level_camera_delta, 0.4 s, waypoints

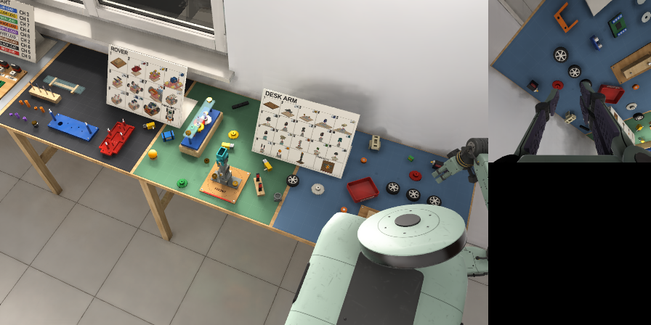R 705 1443 943, -13 97 23, -89 -1 -46, 37. Base. Camera 1669, -3 82 57, 100 3 0

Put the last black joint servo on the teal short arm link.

R545558596488456490500 B500499500
